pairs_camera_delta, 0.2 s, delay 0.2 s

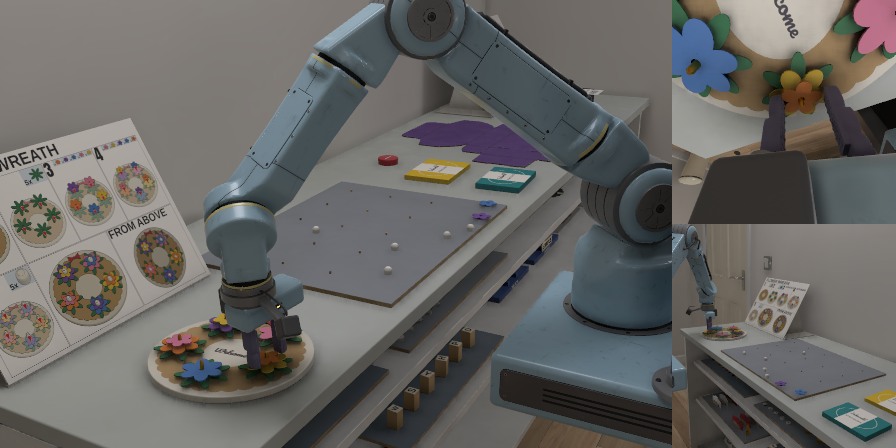R -103 173 1079, 7 91 40, 66 -34 66, 36. Base. Camera 563, -3 -94 -34

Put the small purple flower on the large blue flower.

position x=-1 y=+0 z=-1 grip=+13 | base forward=+0 left=+0 turn_left=+0.0
